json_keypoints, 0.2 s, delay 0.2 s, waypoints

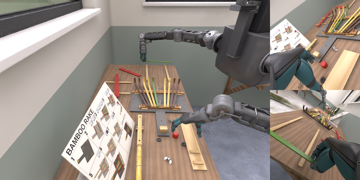R 362 -720 50, 0 0 -100, 35 94 0, 8, tips 15 36 124, 24 59 125, 6 58 125, -10 42 56. L 503 226 73, 0 0 -100, -71 71 0, 96, tips 15 12 123, 21 -106 124, 4 -106 125, -13 -107 122. Base. Camera 904 668 650, -26 -80 -54, -95 31 0
{"right": {"points": [361.9, -720.2, 170.4, 356.9, -733.5, 50.4, 366.7, -707.1, 50.4], "thumb": [15.0, 35.5, 124.1], "index": [23.9, 59.0, 125.3], "middle": [6.4, 58.4, 125.5], "ring": [-10.2, 42.2, 56.5]}, "left": {"points": [502.9, 225.5, 193.2, 462.1, 266.7, 73.2, 544.1, 184.6, 73.2], "thumb": [15.1, 12.0, 123.1], "index": [21.1, -105.7, 124.2], "middle": [4.0, -106.2, 125.3], "ring": [-12.5, -106.9, 121.5]}, "base": [0.0, 0.0, 0.000]}

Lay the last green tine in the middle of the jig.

{"right": {"points": [361.7, -720.2, 170.4, 358.0, -729.7, 50.4, 365.2, -711.0, 50.3], "thumb": [16.0, 50.2, 118.8], "index": [21.9, 51.0, 122.3], "middle": [5.8, 50.6, 122.2], "ring": [-10.2, 42.2, 56.4]}, "left": {"points": [502.6, 225.6, 193.9, 461.8, 266.2, 73.6, 544.1, 184.5, 74.1]}, "base": [0.0, -0.1, -0.213]}
